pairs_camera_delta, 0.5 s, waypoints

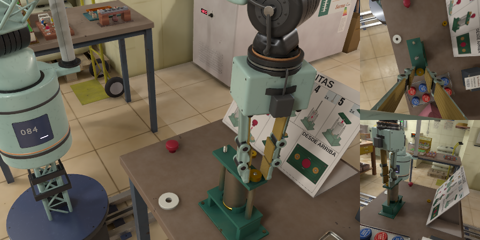R 159 100 690, 1 82 58, 98 -11 14, 36. Camera 703, -1 -82 -58

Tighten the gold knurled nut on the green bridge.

position x=+0 y=+0 z=+0 rotation rx=-0.3 ry=-38.1 rz=-27.0 grip=-1
